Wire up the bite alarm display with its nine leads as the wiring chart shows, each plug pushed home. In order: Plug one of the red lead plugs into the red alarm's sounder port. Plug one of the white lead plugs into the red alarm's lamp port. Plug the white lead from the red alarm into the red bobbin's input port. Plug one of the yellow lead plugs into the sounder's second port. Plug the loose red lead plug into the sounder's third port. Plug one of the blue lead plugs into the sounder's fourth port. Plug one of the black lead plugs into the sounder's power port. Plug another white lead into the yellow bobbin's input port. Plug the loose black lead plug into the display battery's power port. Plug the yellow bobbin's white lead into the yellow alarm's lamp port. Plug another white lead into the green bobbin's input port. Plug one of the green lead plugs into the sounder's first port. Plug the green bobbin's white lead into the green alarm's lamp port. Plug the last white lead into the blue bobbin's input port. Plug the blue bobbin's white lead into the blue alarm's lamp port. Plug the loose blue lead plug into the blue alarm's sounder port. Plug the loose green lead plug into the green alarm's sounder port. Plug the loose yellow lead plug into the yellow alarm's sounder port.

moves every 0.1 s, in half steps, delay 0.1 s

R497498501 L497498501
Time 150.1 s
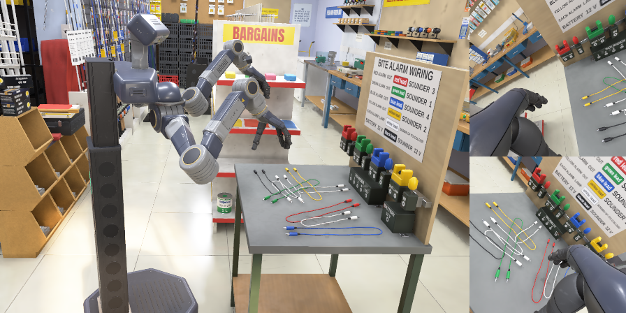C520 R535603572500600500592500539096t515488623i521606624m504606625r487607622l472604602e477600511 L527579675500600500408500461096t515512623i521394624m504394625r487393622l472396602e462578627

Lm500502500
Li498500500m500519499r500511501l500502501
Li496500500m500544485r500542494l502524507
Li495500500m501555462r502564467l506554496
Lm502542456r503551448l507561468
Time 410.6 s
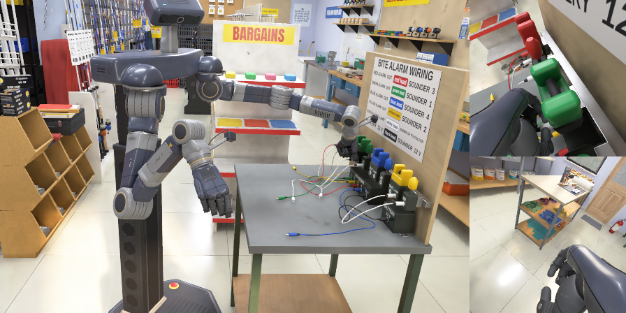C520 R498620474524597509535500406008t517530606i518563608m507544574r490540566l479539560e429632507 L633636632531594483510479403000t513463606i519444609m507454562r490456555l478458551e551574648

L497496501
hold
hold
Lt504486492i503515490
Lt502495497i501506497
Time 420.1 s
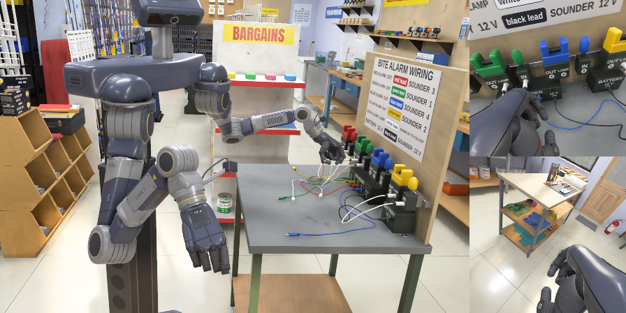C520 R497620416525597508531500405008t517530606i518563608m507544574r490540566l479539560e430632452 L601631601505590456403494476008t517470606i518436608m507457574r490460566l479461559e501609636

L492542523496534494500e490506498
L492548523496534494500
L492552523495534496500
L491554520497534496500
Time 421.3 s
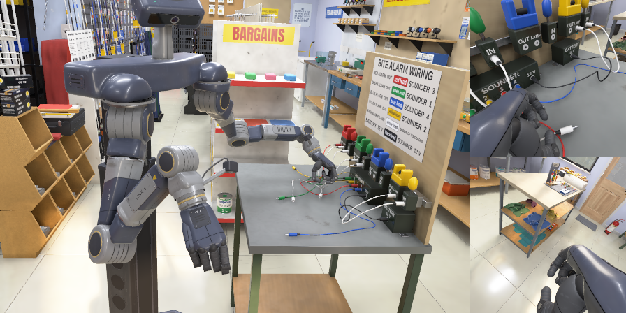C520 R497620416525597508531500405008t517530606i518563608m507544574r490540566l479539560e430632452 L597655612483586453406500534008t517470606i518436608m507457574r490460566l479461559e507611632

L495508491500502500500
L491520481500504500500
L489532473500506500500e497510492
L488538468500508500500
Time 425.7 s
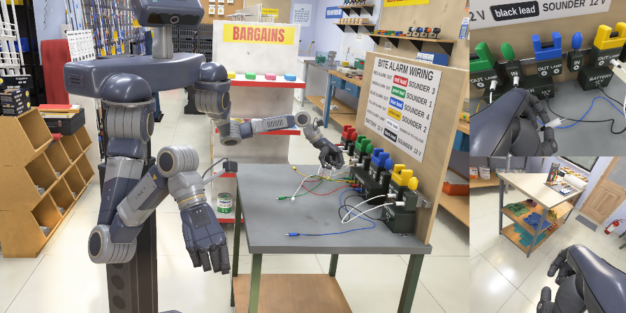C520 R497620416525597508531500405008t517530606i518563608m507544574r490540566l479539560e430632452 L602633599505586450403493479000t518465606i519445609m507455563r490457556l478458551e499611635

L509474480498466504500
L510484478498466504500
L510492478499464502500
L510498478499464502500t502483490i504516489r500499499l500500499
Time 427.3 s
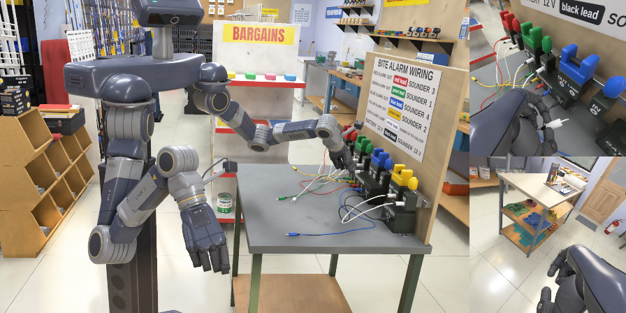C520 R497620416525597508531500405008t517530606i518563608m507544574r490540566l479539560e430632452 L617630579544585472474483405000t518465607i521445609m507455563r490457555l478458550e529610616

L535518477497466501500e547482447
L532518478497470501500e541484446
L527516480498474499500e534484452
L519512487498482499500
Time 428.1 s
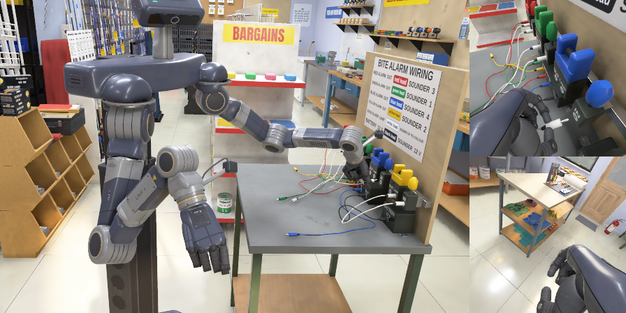C520 R497620416525597508531500405008t517530606i518563608m507544574r490540566l479539560e430632452 L627636573551585485506479402000t517465607i521445609m507455563r490457555l478458550e542604599

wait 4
L497500501
hold
hold
hold
L497498501499498506500
L497498501499496513500
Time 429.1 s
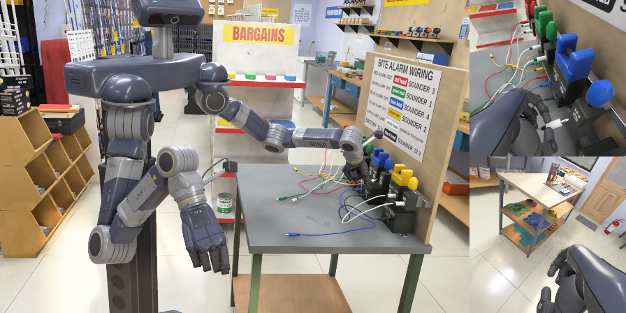C520 R497620416525597508531500405008t517530606i518563608m507544574r490540566l479539560e430632452 L627636573551585485505479402000t518465607i521445609m507455563r490457555l478458550e542604599

L498496499495496520500
L499496502494494526500
L500496500494494526500
L500496500494494526500
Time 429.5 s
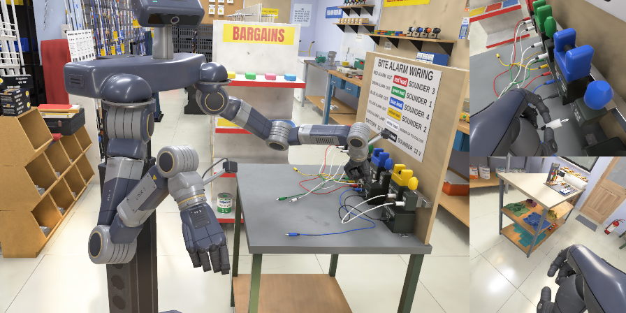C520 R497620416525597508531500405008t517530606i518563608m507544574r490540566l479539560e430632452 L627636573539591484512478403000t517465607i521445609m507455563r490457555l478458550e546600595

L497498501494496522500
L497498501495498515500
hold
hold
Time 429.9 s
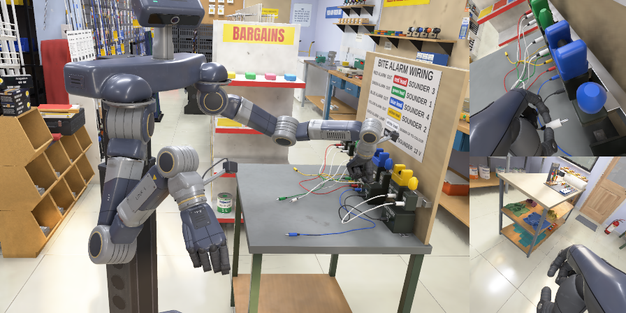C520 R497620416525597508531500405008t517530606i518563608m507544574r490540566l479539560e430632452 L626637573525595481518476405000t517465607i521445609m507455563r490457555l478458550e550594590

L497498501500500500500
hold
L498498499
L503498499
L506496501
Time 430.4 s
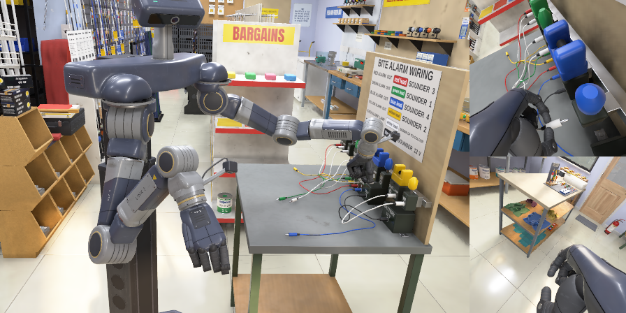C520 R497620416525597508531500405008t517530606i518563608m507544574r490540566l479539560e430632452 L626636573523595481519476405000t517465607i521445609m507455563r490457555l478458550e550593590

L511496501
L511498501
L510498502
L510498502
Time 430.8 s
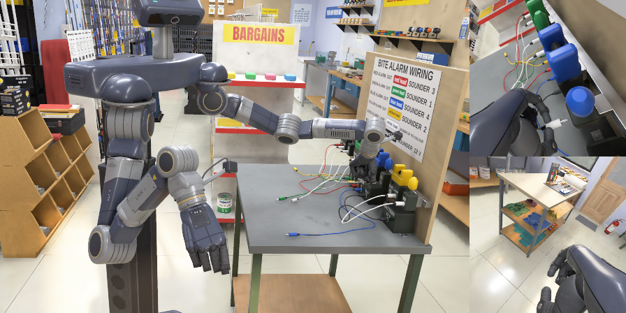C520 R497620416525597508531500405008t517530606i518563608m507544574r490540566l479539560e430632452 L629636573523595481519476405000t517465607i521445609m507455563r490457555l478458550e552591588

L506498501
L503498499
L502498501
Lt503488494i500512492
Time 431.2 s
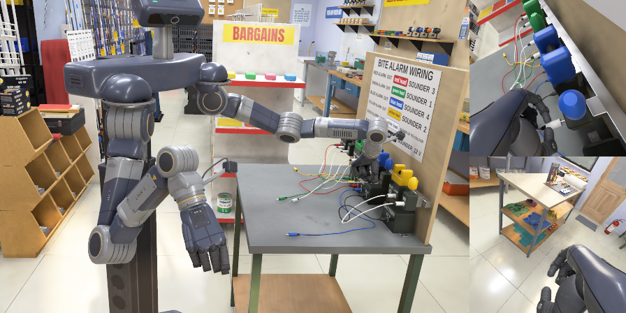C520 R497620416525597508531500405008t517530606i518563608m507544574r490540566l479539560e430632452 L631636573523595481519476405000t517465607i521445609m507455563r490457555l478458550e552590586

Lt503486493i501513491
Lt503484491i501515489
Lt504482490i503517488
Lt504481488i504518487
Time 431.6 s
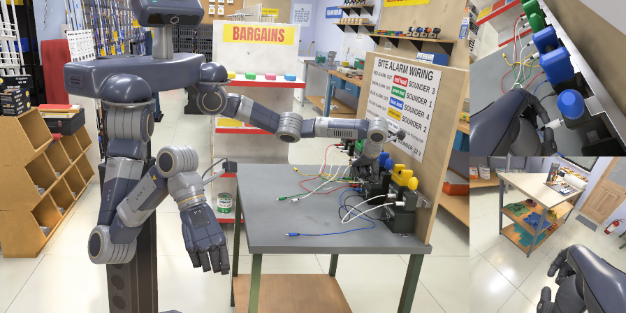C520 R497620416525597508531500405008t517530606i518563608m507544574r490540566l479539560e430632452 L631636573523595481519476405000t517465607i519445609m507455563r490457555l478458550e552589586

Lt504479487i505519486
L502500505
L508500506
L513498506500500500500i505519485
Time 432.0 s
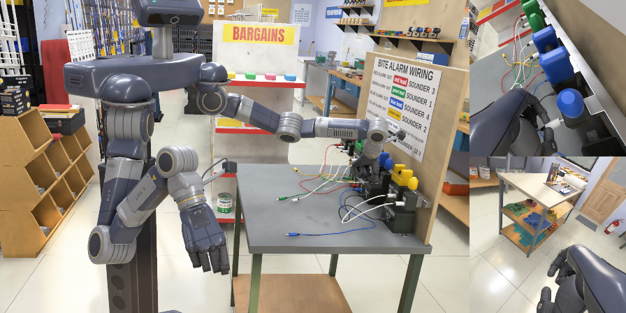C520 R497620416525597508531500405008t517530606i518563608m507544574r490540566l479539560e430632452 L631636572523595481518476405000t517465607i518445609m507455563r490457555l478458550e553589586

L515498505
L515498505
L514498504
L514500504
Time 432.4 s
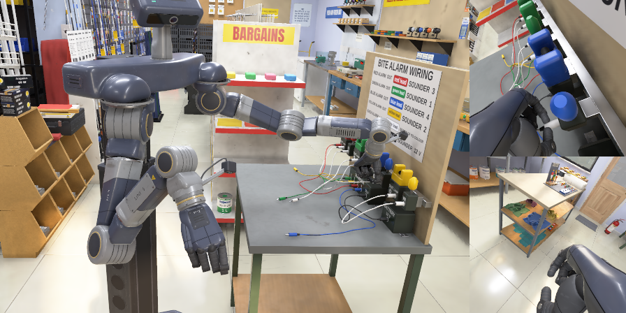C520 R496620416525597508531500405008t517530606i518563608m507544574r490540566l479539560e430632452 L633636573522596481519476405000t516465606i518445609m507455563r490457555l478458550e554587583

L514498504
L514498504
L512498503
L509498504
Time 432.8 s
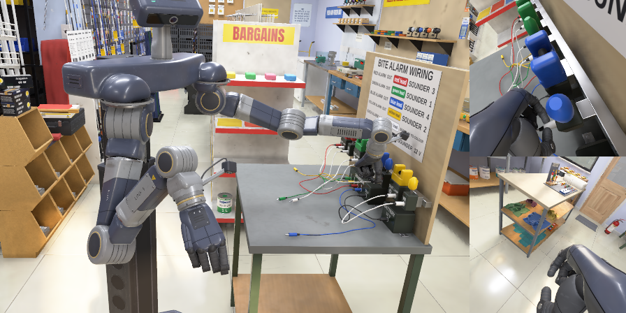C520 R497620416525597508531500405008t517530606i518563608m507544574r490540566l479539560e430632452 L634636573523595481519476405000t515464606i518444609m507455563r490457555l478458550e554585582

L512496503
L514496504
hold
L514496502
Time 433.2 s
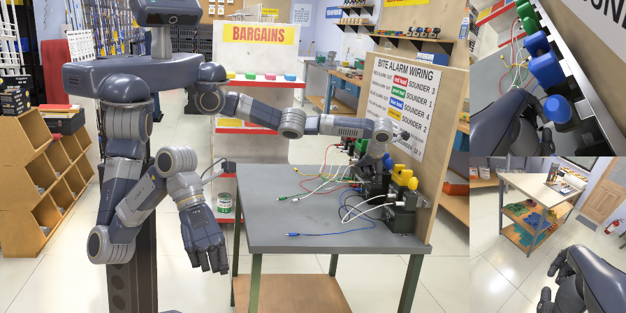C520 R496620416525597508531500405008t517530606i518563608m507544574r490540566l479539560e430632452 L635636573522596481519476405000t514464606i518444609m507455563r490457555l478458550e554584580

L516496503t506480488i505520485
hold
hold
hold
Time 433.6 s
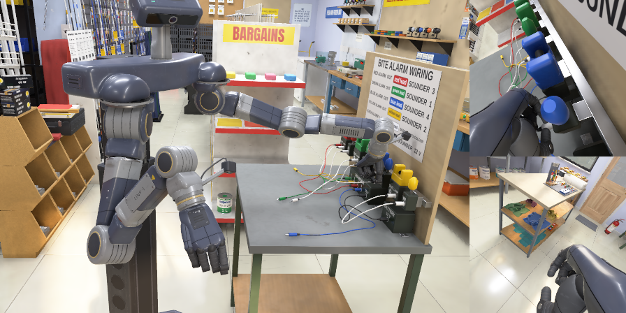C520 R496620416525597508531500405008t517530606i518563608m507544574r490540566l479539560e430632452 L635636573522596481519476405000t512464606i518444609m507455563r490457555l478458550e555583579

hold
L504496502
L495498502
L493498501
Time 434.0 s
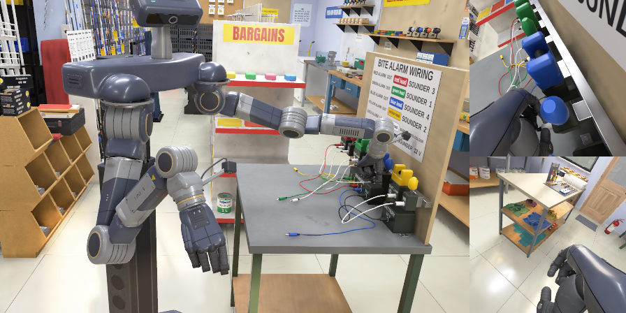C520 R497620416525597508531500405008t517530606i518563608m507544574r490540566l479539560e430632452 L635636573523595481519476405000t512464606i518444609m507455563r490457555l478458550e555584580

hold
hold
hold
Lt505485491i504516489
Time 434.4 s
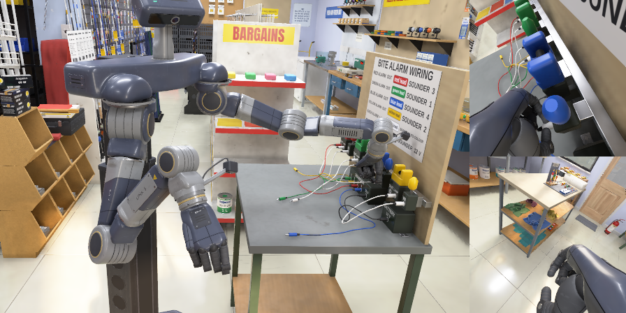C520 R497620416525597508531500405008t517530606i518563608m507544574r490540566l479539560e430632452 L635636573523595481518476405000t513464606i518444609m507455563r490457555l478458550e554586582

Lt501495497i501506497
L499498502t500501500i500499500
Lt500502500i500498500
L497498501t500504501i499496500
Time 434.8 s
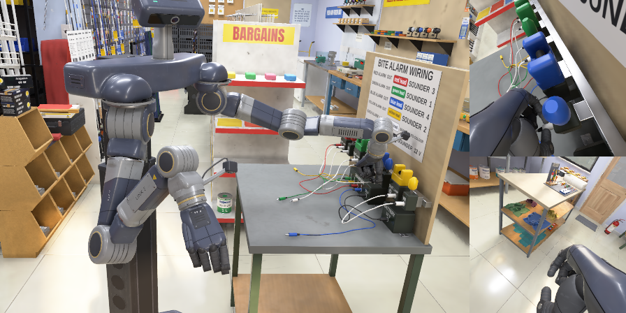C520 R497620416525597508531500405008t517530606i518563608m507544574r490540566l479539560e430632452 L635636573523595481519476405000t513465606i518444609m507455563r490457555l478458550e554585582

Lt500505501i499496499
Lt502506501i499492499m500501505r500502504l501502502
Lt504502500i500495499m500501506l501502505
Lt504500499m500500506r500502507l500501504
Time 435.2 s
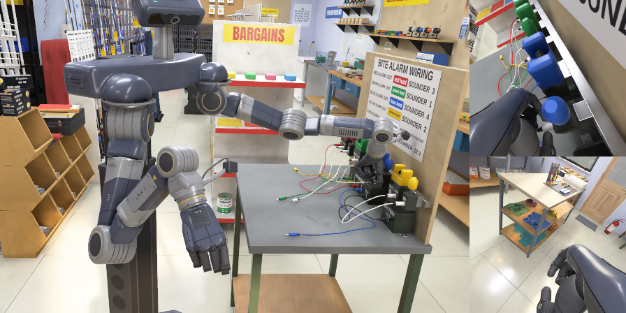C520 R497620416525597508531500405008t517530606i518563608m507544574r490540566l479539560e430632452 L635636573523595481518476405010t514471607i518437609m507456565r490458557l478460552e554585582

Li500500499m499500506r500501503l500501506
Lm499500505r500500502
Li500501500m500501504r500500502l501501504
Lm500500502
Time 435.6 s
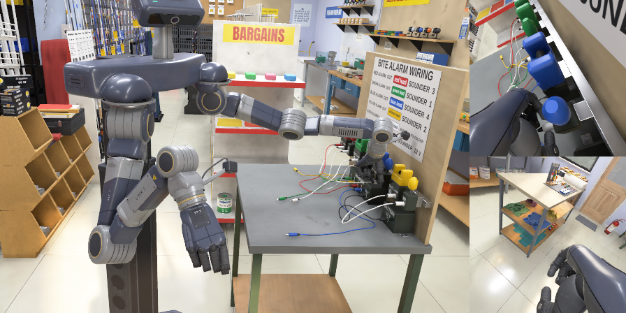C520 R497620416525597508531500405008t517530606i518563608m507544574r490540566l479539560e430632452 L635636573523595481519476405009t517470606i518436608m506456573r490459562l478461558e554585582

Li500501500r500500502
Lr500500502
L496494500
L491490500
L482482500r500501501
